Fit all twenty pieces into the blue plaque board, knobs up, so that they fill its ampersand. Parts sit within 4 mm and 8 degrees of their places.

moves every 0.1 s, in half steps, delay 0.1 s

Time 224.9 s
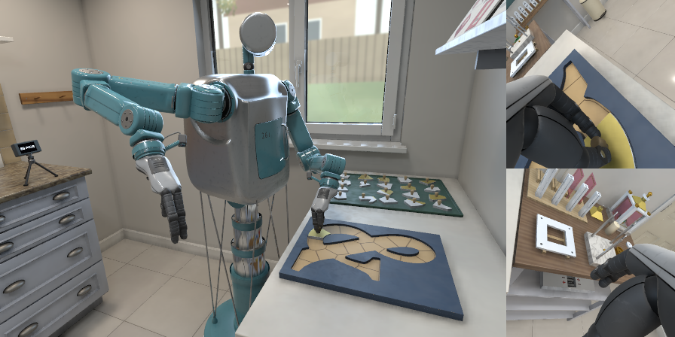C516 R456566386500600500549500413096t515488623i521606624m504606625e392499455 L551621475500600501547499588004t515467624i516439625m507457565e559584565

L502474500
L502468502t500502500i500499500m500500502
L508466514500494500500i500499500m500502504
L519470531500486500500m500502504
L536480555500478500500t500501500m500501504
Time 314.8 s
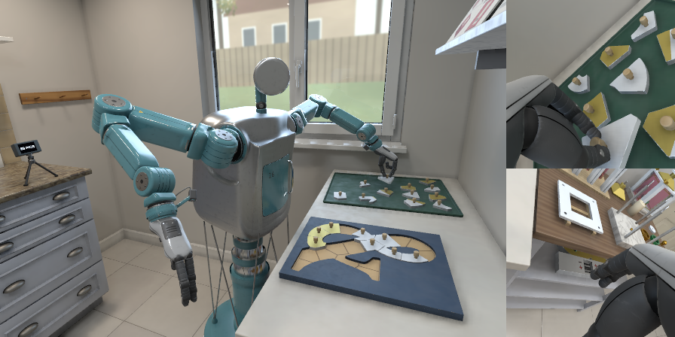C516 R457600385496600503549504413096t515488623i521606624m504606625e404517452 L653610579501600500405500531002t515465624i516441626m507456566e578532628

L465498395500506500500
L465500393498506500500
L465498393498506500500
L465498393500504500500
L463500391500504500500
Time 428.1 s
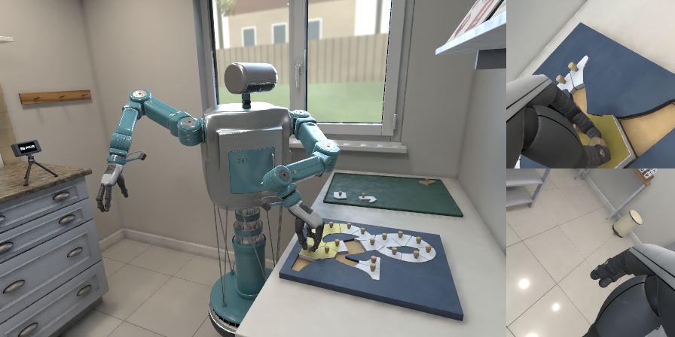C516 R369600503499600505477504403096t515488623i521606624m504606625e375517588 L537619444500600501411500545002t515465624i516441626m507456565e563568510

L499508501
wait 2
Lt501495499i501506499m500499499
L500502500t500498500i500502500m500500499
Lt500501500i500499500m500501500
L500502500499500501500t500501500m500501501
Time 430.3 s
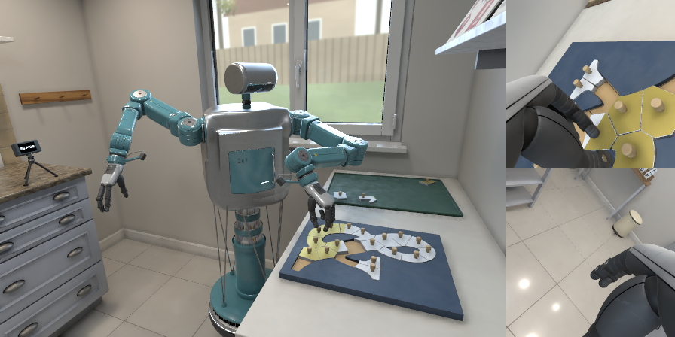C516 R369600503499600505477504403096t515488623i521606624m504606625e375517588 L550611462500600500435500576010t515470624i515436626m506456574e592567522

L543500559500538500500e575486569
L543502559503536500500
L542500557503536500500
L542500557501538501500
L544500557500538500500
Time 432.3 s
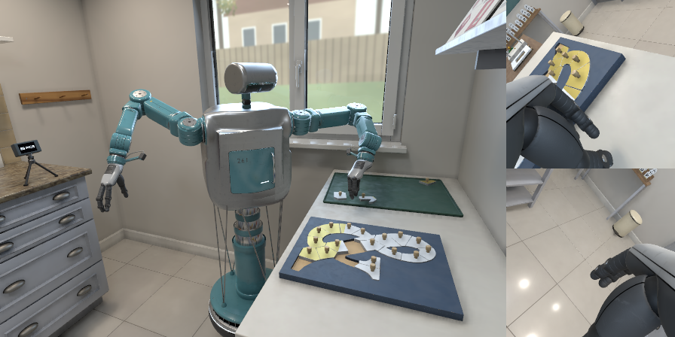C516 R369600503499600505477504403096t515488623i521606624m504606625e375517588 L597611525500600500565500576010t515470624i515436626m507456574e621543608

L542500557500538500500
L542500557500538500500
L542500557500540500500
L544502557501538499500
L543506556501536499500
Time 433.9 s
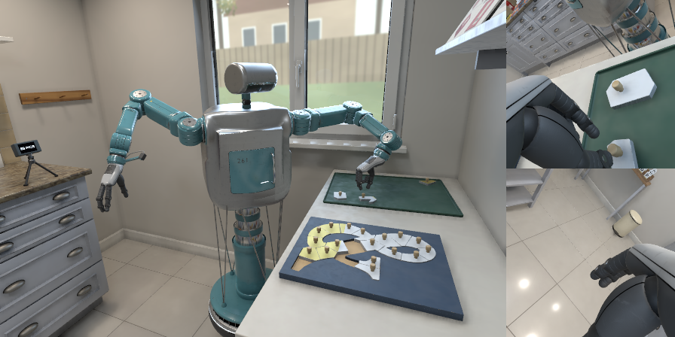C516 R369600503499600505477504403096t515488623i521606624m504606625e375517588 L616615551500600500596500526010t515470624i515436626m507456574e618542615

L499530501
L500526500
L500518500t500497500i500504500
L500510500t500495500i501506500
L500506500t500495500i501507500
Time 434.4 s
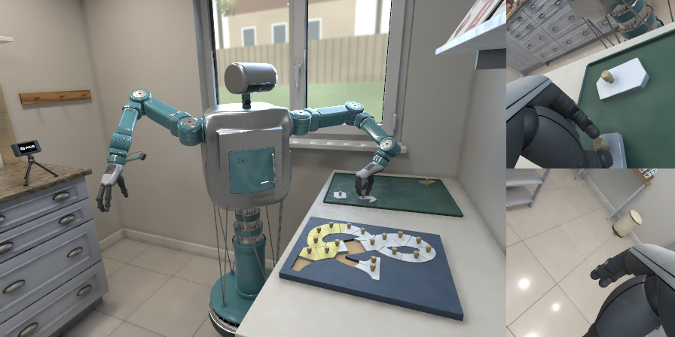C516 R369600503499600505477504403096t515488623i521606624m504606625e375517588 L616622551500600500596500526009t515470624i515437626m507456574e619542613

Lt500495500i501507500
Lt500498499i500504499
Lt500494498i501507497m500500498
Lt501493498m500500497
Lt501491498i501508498m500500497
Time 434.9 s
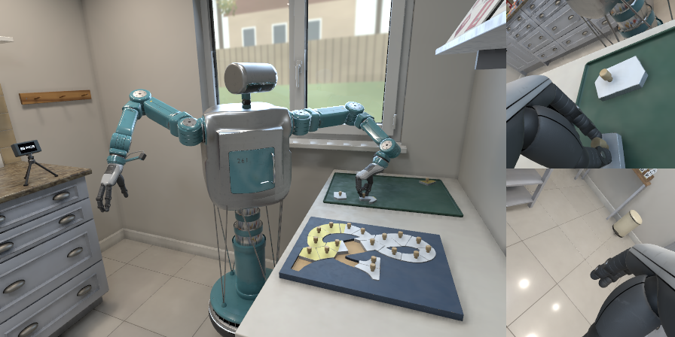C516 R369600503499600505477504403096t515488623i521606624m504606625e375517588 L616622551500600500596500526003t515467625i516442626m507456573e619543613

L500498500i501508498m500500497
L500490500m500500497
L500480500
L499466499m500500497
L497458494500498500500
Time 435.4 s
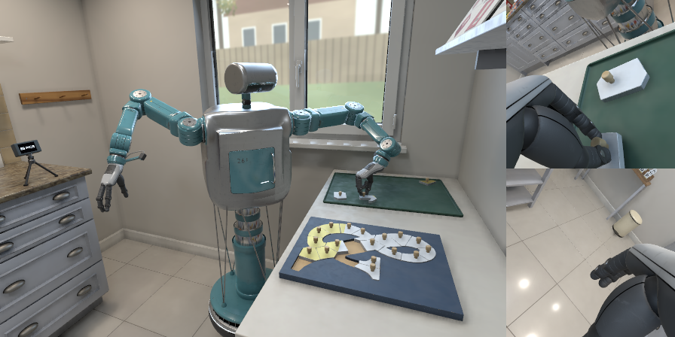C516 R369600503499600505477504403096t515488623i521606624m504606625e375517588 L616620551500600500596500526003t515466625i516442626m507456569e619542613

L492456486500492500500m500500497
L488462473500484500500
L482474459500474500500
L478488446500468500500e504510493
L475496440500464500500
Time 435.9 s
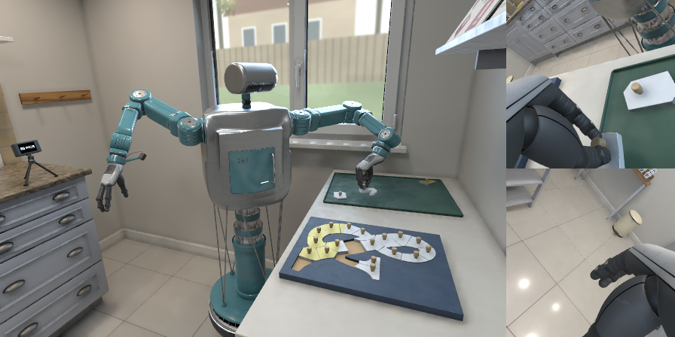C516 R369600503499600505477504403096t515488623i521606624m504606625e375517588 L613610545500600500593500537003t515466625i516442626m507456565e618541615

L473498437499462501500
L471500439499462501500
L474500439500462500500
L473500437500462500500
L473500437500462500500
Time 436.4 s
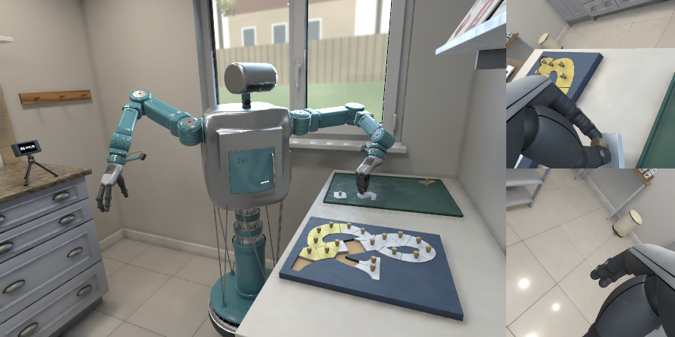C516 R369600503499600505477504403096t515488623i521606624m504606625e375517588 L606610529500600501575500567003t515466625i516442626m507456565e621543610

L473500440500462500500
L474500439499462501500
L474500439499462501500
L473500437500462500500
L471500439499462499500
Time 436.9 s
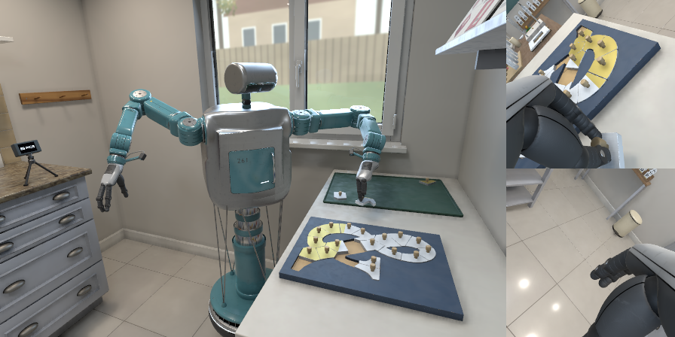C516 R369600503499600505477504403096t515488623i521606624m504606625e375517588 L599610512500600501547500588003t515466625i516442626m507456565e624546601

L471500439499462499500
L474500439500462500500
L476498437500460500500
L476498437497460500500
L473498437497462500500
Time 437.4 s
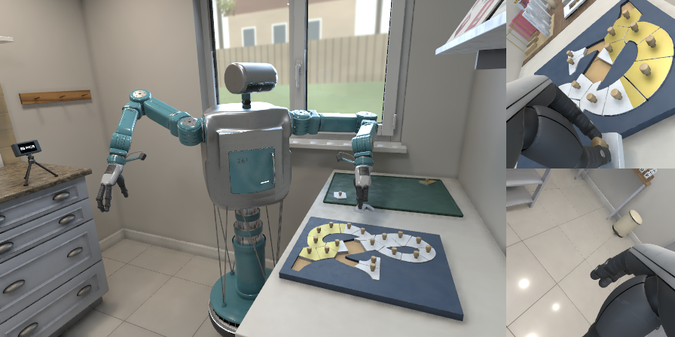C516 R369600503499600505477504403096t515488623i521606624m504606625e375517588 L592610495500600501514499599003t515466625i516442626m507456565e626552584

L473500437500462500500e491522419
L473500437500462500500e484516412
L474500439500462500500
L474500439499462499500
L473500437499462499500
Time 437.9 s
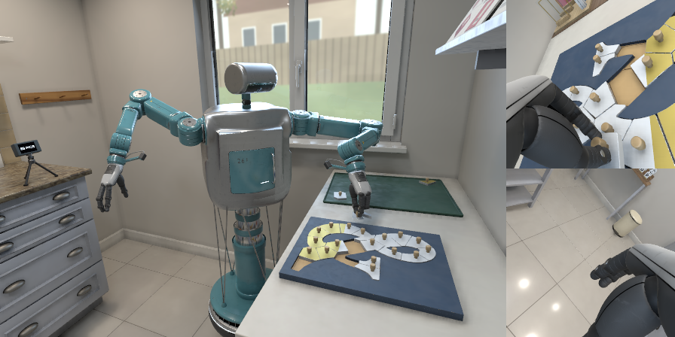C516 R369600503499600505477504403096t515488623i521606624m504606625e375517588 L585610478500600500479499598003t515466625i516442626m507456565e623557562

L471498439500462500500
L473498440500462500500
L474500439499462499500
L473500437499462499500
L473500437500464500500
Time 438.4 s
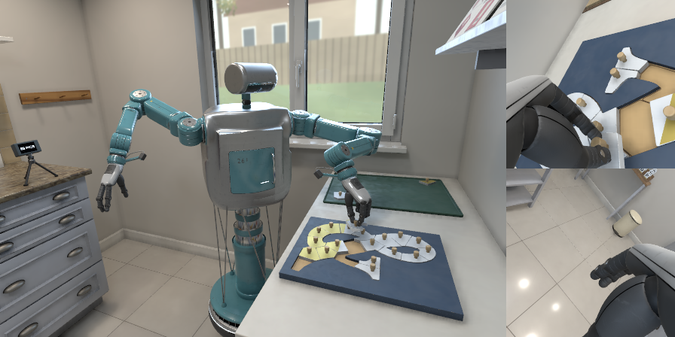C516 R369600503499600505477504403096t515488623i521606624m504606625e375517588 L577610462500600500446500584003t515466625i516442626m507456565e611562539

L473500437500464500500
L474500439499462499500
L474500439499462499500e420492438
L473502440500464500500
L474506442500466500500
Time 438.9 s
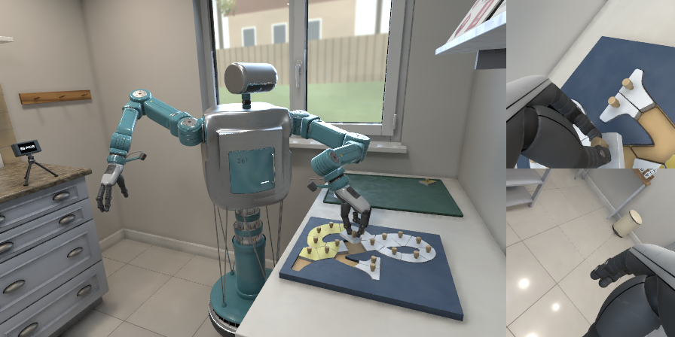C516 R369600503499600505477504403096t515488623i521606624m504606625e375517588 L570610445500600500420500560003t515466625i516442626m507456565e592562520

L477512447499468499500
L484520460499476499500
L491524473499484499500
L495522486499492499500
L497516494
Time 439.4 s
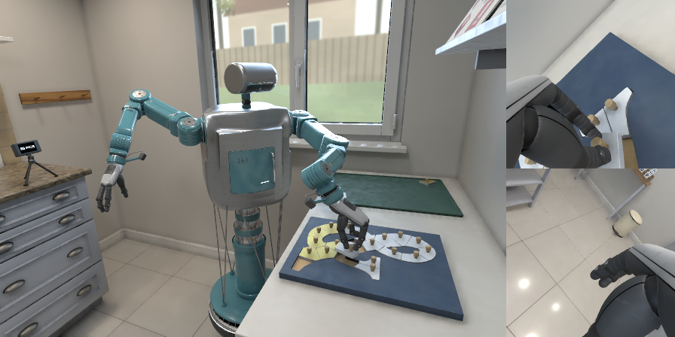C516 R369600503499600505477504403096t515488623i521606624m504606625e375517588 L565614432500600501407500538003t515466625i516442626m507456565e569561510

hold
L503504500499500501500
hold
L500500500
L500500500500498500500
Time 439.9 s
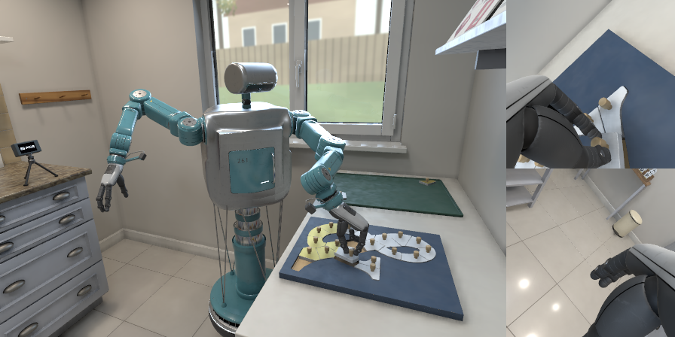C516 R369600503499600505477504403096t515488623i521606624m504606625e375517588 L564616432500600500407500536003t515466625i516442626m507456565e567562510

L501502501500492500500
L504508501500486500500
L504510501
L501508501
L500508500
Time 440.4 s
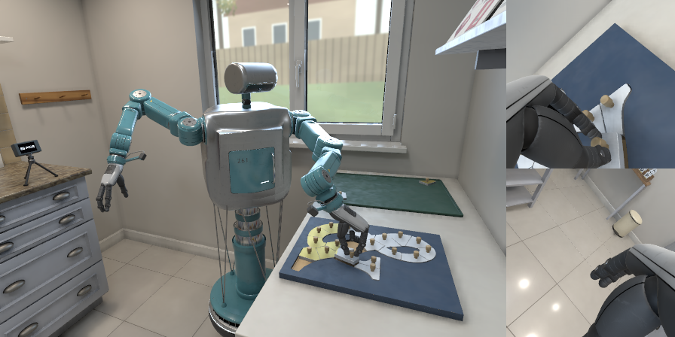C516 R369600503499600505477504403096t515488623i521606624m504606625e375517588 L565617432499600500405500530003t515466625i516442626m507456565e565563509

L500510500
L500510500
L500510500
L500510500500498500500
L500508500
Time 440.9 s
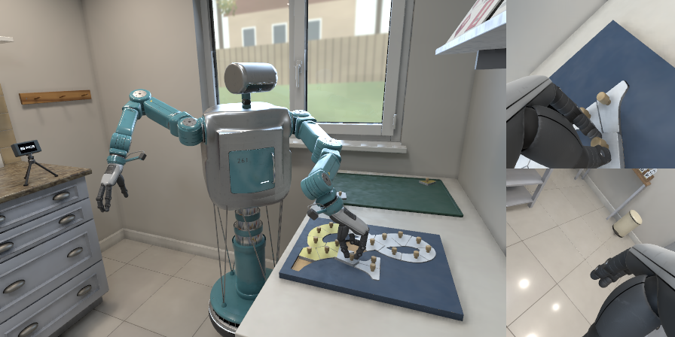C516 R369600503499600505477504403096t515488623i521606624m504606625e375517588 L565620432500600500405500530003t515466625i516442626m507456565e564564510

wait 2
Lt501494498i501506498
Lt500498499i500502499
Lt500501500i500499500
Lt500501500i500499500
Lt500502500i500498500
L500498500t500502500i499498500
L500492500t500505500i499494500m500500501
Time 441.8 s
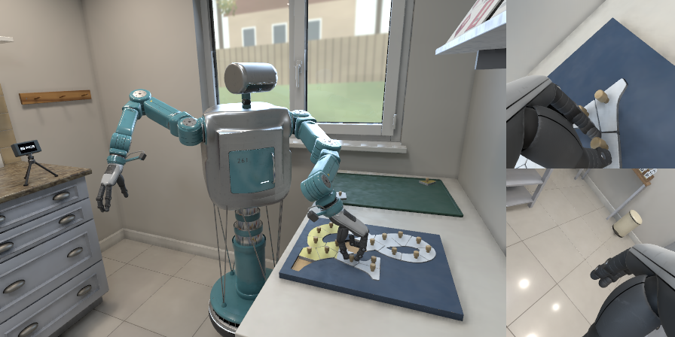C516 R369600503499600505477504403096t515488623i521606624m504606625e375517588 L565621432500600500404500529006t515468625i516440626m507456565e563564509

L500484500t500503500i499496500m500500502
L500474500t501500500
L503468503501500499500m500502505
L513466513i500500499
L525470526500498500500i500501499m500501504
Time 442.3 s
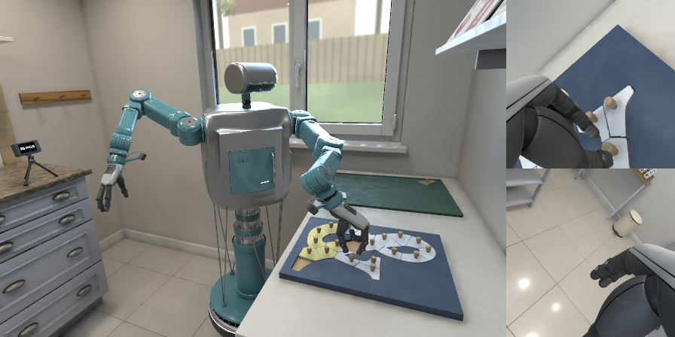C516 R369600503499600505477504403096t515488623i521606624m504606625e375517588 L565615433500600500404500529009t515470625i515436626m507457569e565562509

L543482547e586500525
L557492565500496500500m499500502e603504540
L568498576m499499502
L574500582501496501500
L575500583501494501500
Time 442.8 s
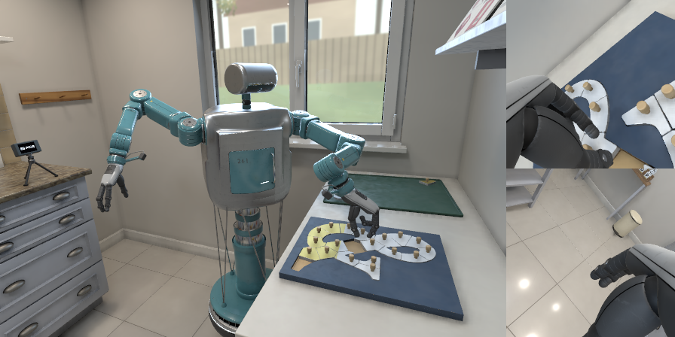C516 R369600503499600505477504403096t515488623i521606624m504606625e375517588 L579611448500600499404501527009t515470625i515436625m506457573e587563518

L575502583503494500500m500499501
L574502582503496500500
L574500582501496501500e569494580
L574500582500496500500e564488583
L574500582501496499500e557486584
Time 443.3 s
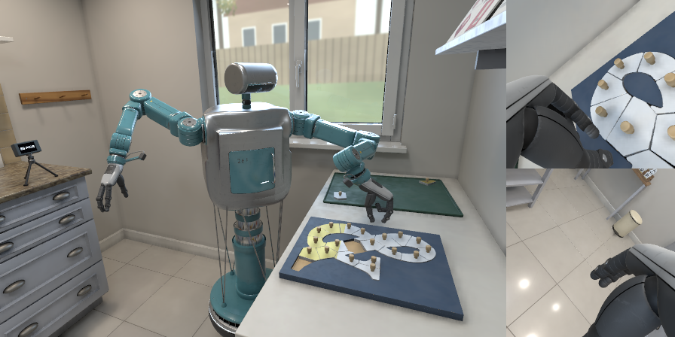C516 R369600503499600505477504403096t515488623i521606624m504606625e375517588 L599611470500600499403500523009t515470625i515436625m506456574e609564538

L574502582503494500500e548486587
L574500582e542482593
L574500582500496500500
L574500582500494500500
L574500582
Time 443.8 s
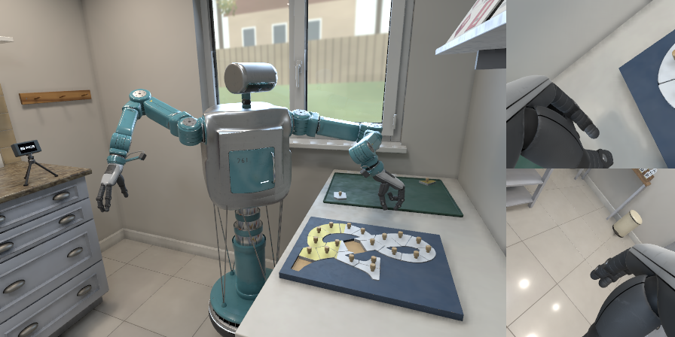C516 R369600503499600505477504403096t515488623i521606624m504606625e375517588 L619611493500600499402500519009t515470625i515436625m506456574e622560562

L574500582501496501500
L574500582500496500500
L572500580500494500500
L572500580
L574498582500496500500
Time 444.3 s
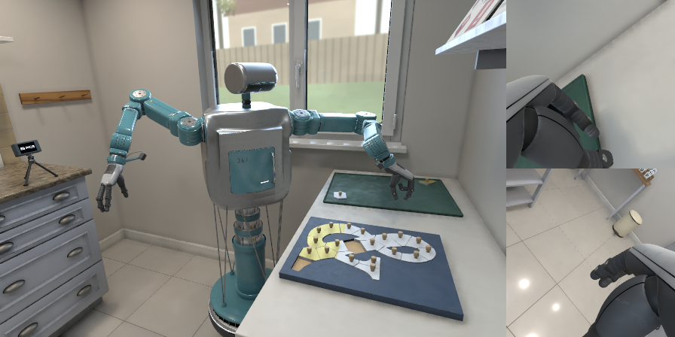C516 R369600503499600505477504403096t515488623i521606624m504606625e375517588 L639611515500600500401500515009t515470625i515436625m506456574e626551588

L574500585501496499500
L574500582501494499500
L574500582500494500500e479470562
L574500582e478474555
L574500582500496500500e478476549
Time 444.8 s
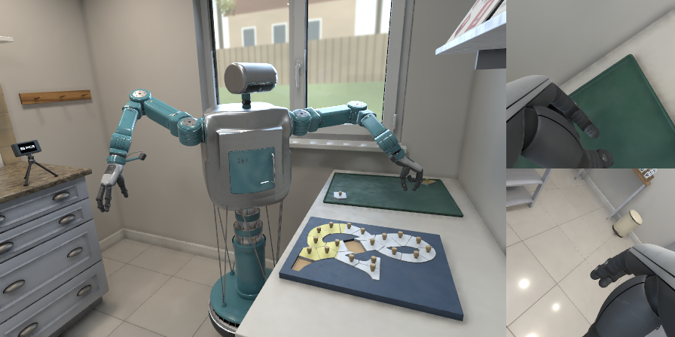C516 R369600503499600505477504403096t515488623i521606624m504606625e375517588 L659611537500600500401500510009t515470625i515436625m506456574e622541607

L572500583500494500500e481480538
L574500582
L574500582500496500500
L574500582501496499500
L574500582501496499500
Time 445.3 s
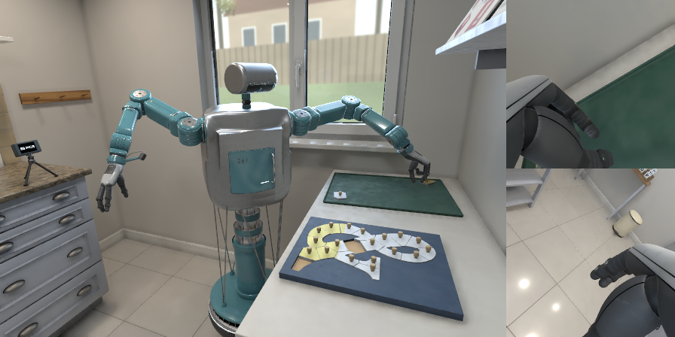C516 R369600503499600505477504403096t515488623i521606624m504606625e375517588 L679611559499600500400499507009t515470625i515436625m506456574e617535617

L574498582499494499500
L574500582
L572502580500496500500
L570506577501496499500
L561508569501496499500
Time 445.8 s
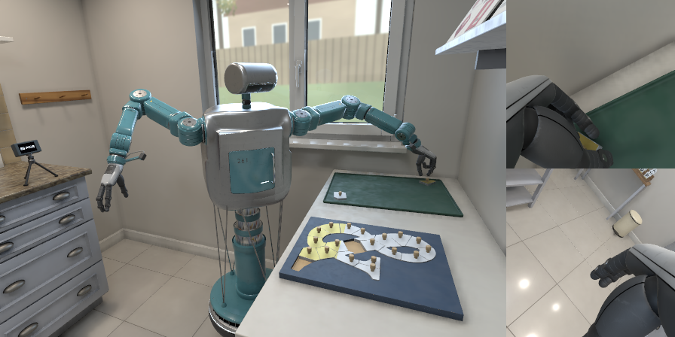C516 R369600503499600505477504403096t515488623i521606624m504606625e375517588 L699611581499600499400499503009t515470625i515436625m506456574e616535617

L550508555
L532506536501498499500
L517506517
L507504507
hold
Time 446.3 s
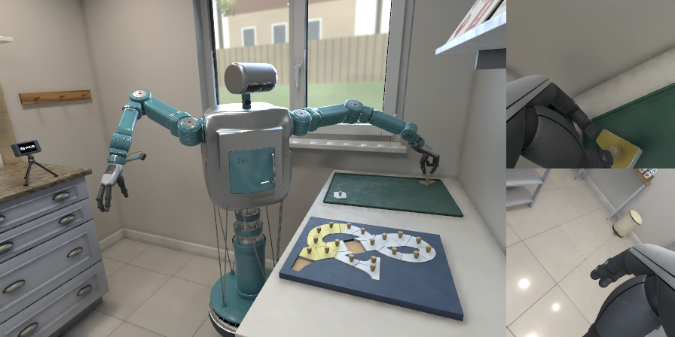C516 R369600503499600505477504403096t515488623i521606624m504606625e375517588 L708613592500600500400500501009t515470625i515436625m506456574e619540613

L500500500
hold
L500502500
L500512500
L499524499
L500530497
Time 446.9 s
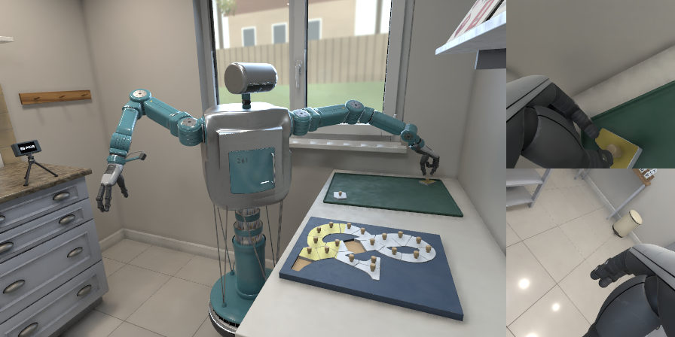C516 R369600503499600505477504403096t515488623i521606624m504606625e375517588 L708615592500600500400500501009t515470625i515436625m506456574e619541613

L500530500
L500526500
L500518500t500497500i500502500
L500512500t500494500i501504500
L500506500i501504500
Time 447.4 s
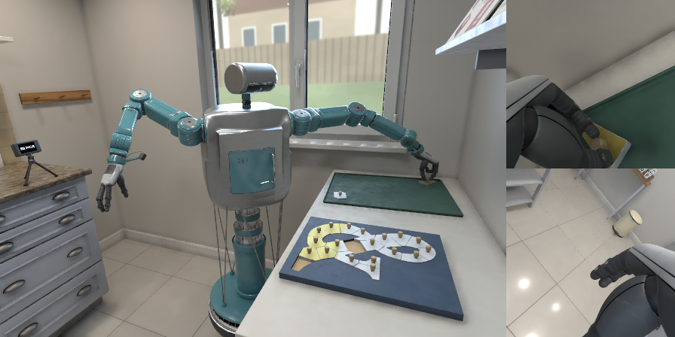C516 R369600503499600505477504403096t515488623i521606624m504606625e375517588 L708622592500600500400500501007t516469625i515437625m506456574e621543610

Lt499495500i500504500
Lt500499500i500501500
Lt500495498i500504498m500500499
Lt501493498i501506498m500500497
Lt501492498i501507498
Lm500500497
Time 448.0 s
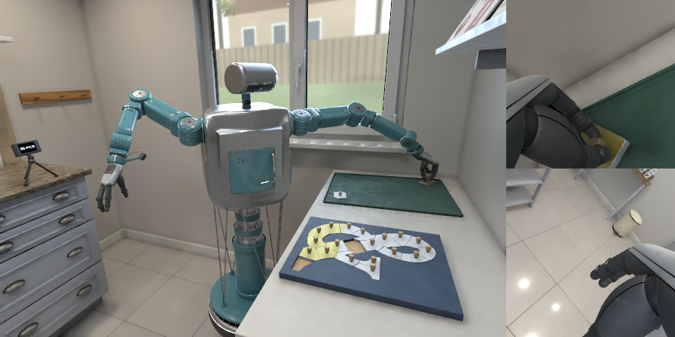C516 R369600503499600505477504403096t515488623i521606624m504606625e375517588 L708622592500600500400500501002t515465624i516440625m506456573e621543610

L500490500m500500497
L500480500m500500497
L499466499
L494458494499502501500m500500497
L480456483499508501500e481480532
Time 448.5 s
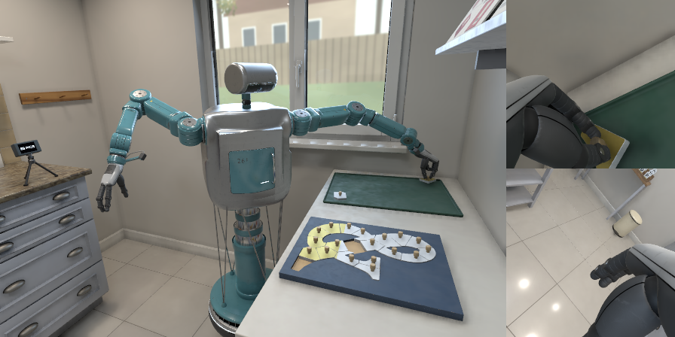C516 R369600503499600505477504403096t515488623i521606624m504606625e375517588 L708618591500600500400500501001t515464625i516440625m506456569e620542611

L462462467500516500500e477474539
L443474450500522500500m500500497e474470539
L429488438500528500500e475474535
L420496429499532501500
L418498427499534501500
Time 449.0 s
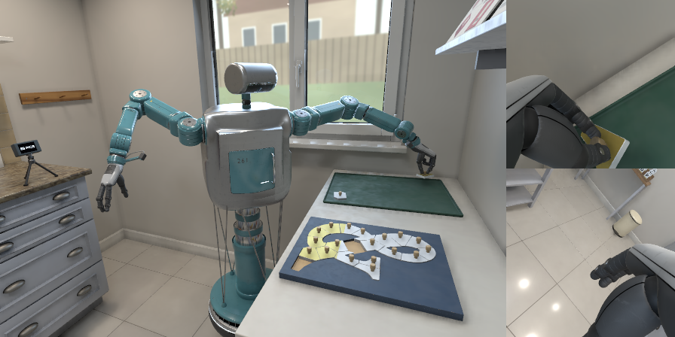C516 R369600503499600505477504403096t515488623i521606624m504606625e375517588 L697610581500600500401500517002t515464625i516440625m506456565e614535620

L415500427499534501500
L415502427499534501500
L416502425499534501500
L418500427501534501500
L416500428501534501500e501504501
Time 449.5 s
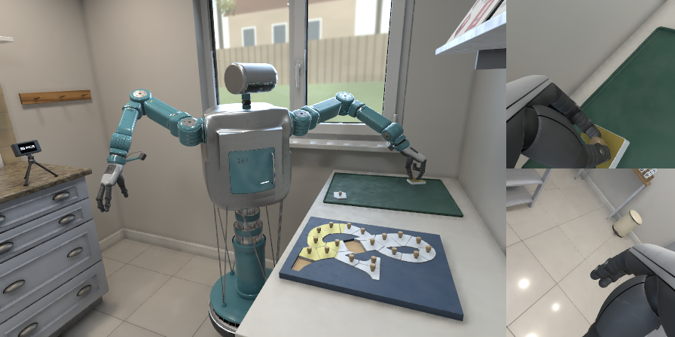C516 R369600503499600505477504403096t515488623i521606624m504606625e375517588 L674610561500600500411501547002t515464625i516440625m506456564e611531625

L416502428499534501500e504510499
L418502427499534501500
L416502425500534500500
L416500425500534500500
L416500428500534503500
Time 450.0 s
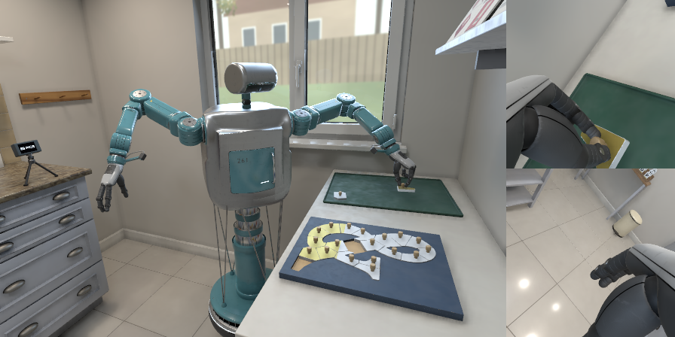C516 R369600503499600505477504403096t515488623i521606624m504606625e375517588 L652610542501600500431500572001t515464625i516440625m506456564e613533623

L416500428500534503500
L418500427499534501500
L418500427500534500500
L418500427500534500500
L418500427499532501500
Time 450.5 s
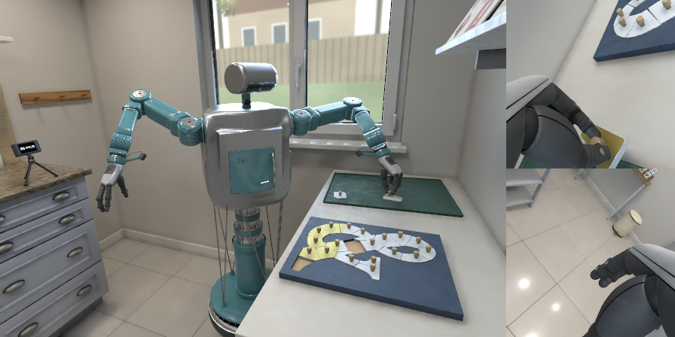C516 R369600503499600505477504403096t515488623i521606624m504606625e375517588 L629610522500600500457500590001t515464625i516440625m506456564e619537613

L416500428499532501500
L416500428500534500500
L416500425500534500500
L416500425499534501500
L418500427499534501500
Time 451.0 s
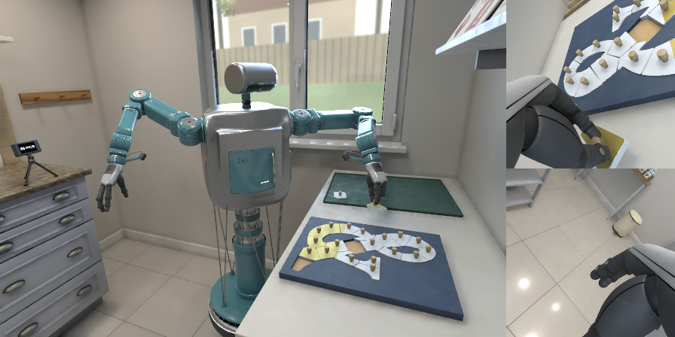C516 R369600503499600505477504403096t515488623i521606624m504606625e375517588 L606610502500600500487500599001t515464625i516440625m506456564e625548594

L418498427500534500500e500534408
L418500427500534500500e493528404
L418500427499534499500
L416500428499532501500
L416498428499532501500
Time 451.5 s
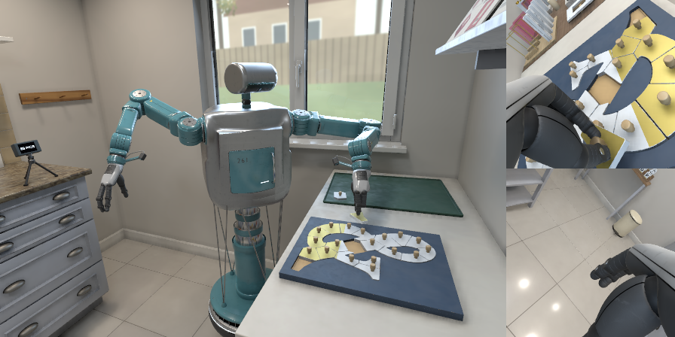C516 R369600503499600505477505403096t515488623i521606624m504606625e375517588 L584610482500600500519500598001t515464625i516440625m506456564e624558569

L416500428500534500500
L418500427500534500500
L418500427500534500500e449508407
L418500427497532500500e443504410
L416500428497532500500
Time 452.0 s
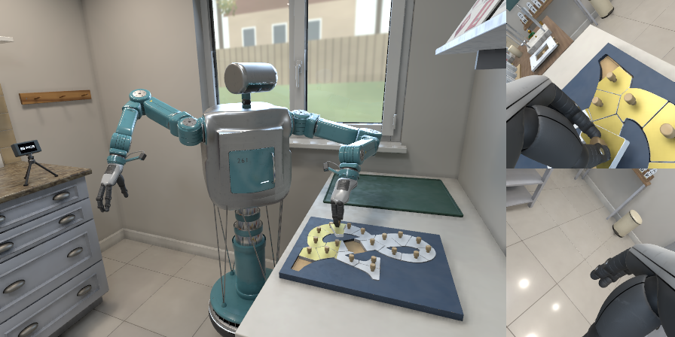C516 R369600503499600505477504403096t515488623i521606624m504606625e375517588 L561610462500600501548499588001t515464625i516440625m506456564e613563543

L416500428499534501500
L419498428499534501500
L423506432499532499500
L430514437499528499500
L446520450497522500500
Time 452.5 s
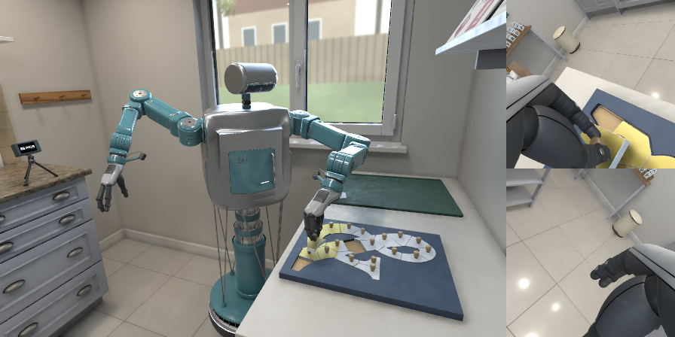C516 R369600503499600505477504403096t515488623i521606624m504606625e375517588 L539610443500600501573500568001t515464625i516440625m506456564e591564521

L465522467497514500500
L483522483500506500500
L494516494500502500500
L500510500
hold
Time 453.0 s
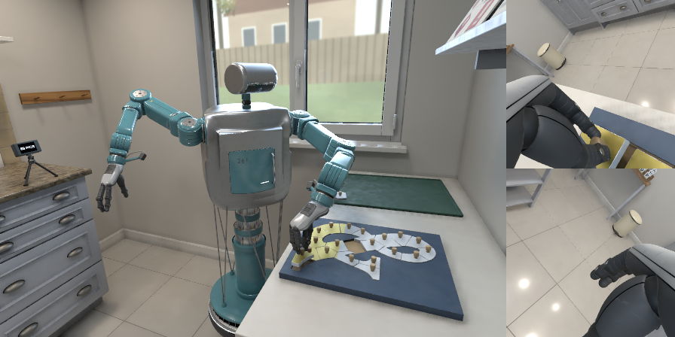C516 R369600503499600505477504403096t515488623i521606624m504606625e375517588 L530615435500600500581500559001t515464625i516440625m506456564e577565513

hold
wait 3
L501500499
hold
hold
hold
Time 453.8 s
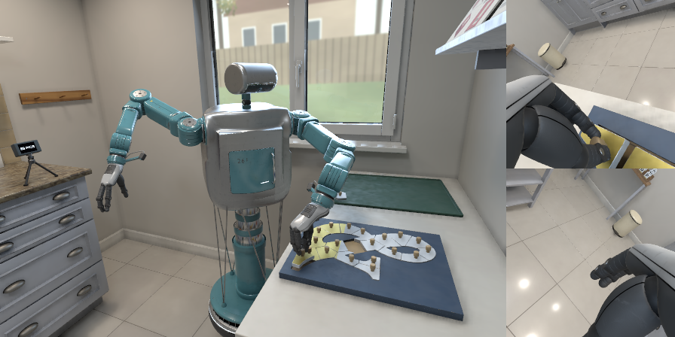C516 R369600503499600505477504403096t515488623i521606624m504606625e375517588 L530616435500600500581500559001t515464625i516440625m506456564e577566514

L499502501500504500500
L499508501500506500500
L500510500
L500508500
L500508500
L500510500
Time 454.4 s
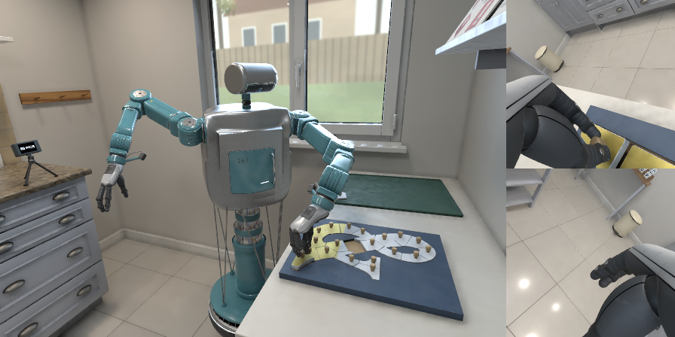C516 R369600503499600505477504403096t515488623i521606624m504606625e375517588 L530617435500600500582500557001t515464625i516440625m506456564e576567513

L500510500
L500510500
L501510501
L501508501
hold
